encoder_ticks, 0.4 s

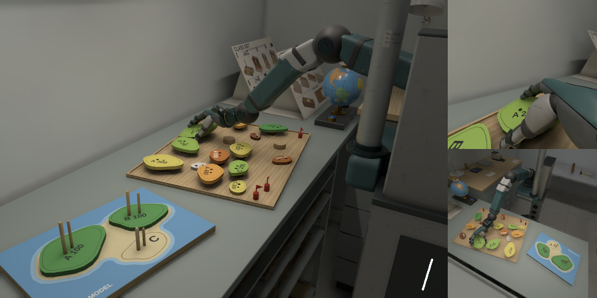R joints -80 68 71 -23 50, 167 785 32, -36 62 -70, 74 64 19, 91, tips 16 -6 125, 21 92 126, 4 108 125. Torso joints 598. Base. Camera -916 75 541, 80 43 -40, 49 -87 3
1142,2825,2859,1787,2619,91,16,-6,125,21,92,126,4,108,125,598,0,0,2048

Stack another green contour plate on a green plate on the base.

1139,2786,2884,1801,2619,77,14,2,126,21,92,126,4,95,126,598,0,0,2048
